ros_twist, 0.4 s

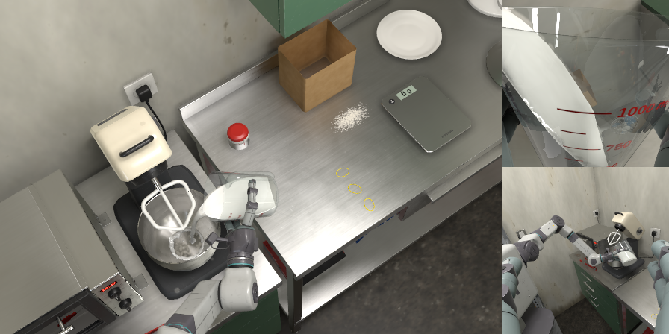R 448 -91 630, -24 97 -7, 96 23 -14, 126, tips 0 -75 146, 12 74 147, -12 74 147. L 502 602 220, 98 19 5, 5 -48 88, 107, tips 0 61 146, 12 -65 147, -12 -61 147. Camera -52 378 1483, 44 15 -88, 20 -98 -7

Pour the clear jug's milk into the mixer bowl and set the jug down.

right_twist: {linear: {x: 0.000, y: 0.000, z: 0.000}, angular: {x: 0.00, y: 0.00, z: 0.00}}
right_gripper: {position: 0.126}
right_thumb: {thumb_x: 0.000, thumb_y: 0.000, thumb_z: 0.000}
right_index: {index_x: 0.000, index_y: 0.000, index_z: 0.000}
right_middle: {middle_x: 0.000, middle_y: 0.000, middle_z: 0.000}
left_twist: {linear: {x: -0.002, y: 0.005, z: 0.005}, angular: {x: -0.22, y: -0.12, z: 0.00}}
left_gripper: {position: 0.092}
left_thumb: {thumb_x: 0.000, thumb_y: 0.000, thumb_z: 0.000}
left_index: {index_x: 0.000, index_y: 0.000, index_z: 0.000}
left_middle: {middle_x: 0.000, middle_y: 0.000, middle_z: 0.000}
